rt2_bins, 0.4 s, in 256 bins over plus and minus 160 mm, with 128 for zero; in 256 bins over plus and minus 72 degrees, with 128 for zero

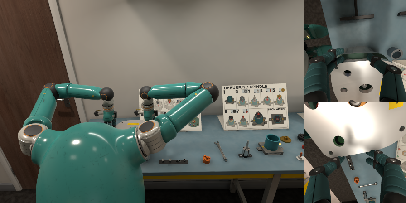R 332 -215 170, -1 -5 -100, 98 -18 0, 52, tips 0 -35 145, 12 34 147, -12 34 147. L 337 10 170, -1 5 -100, 99 -13 -2, 54, tips 0 37 146, 12 -34 147, -12 -35 147. Base. Camera -574 -290 828, 89 6 -46, 3 -100 -6

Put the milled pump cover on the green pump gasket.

0 128 128 125 128 128 128 150 128 128 128 128 128 128 128 128 128 128 128 124 128 128 128 149 128 128 127 128 128 128 128 128 128 128 128 128
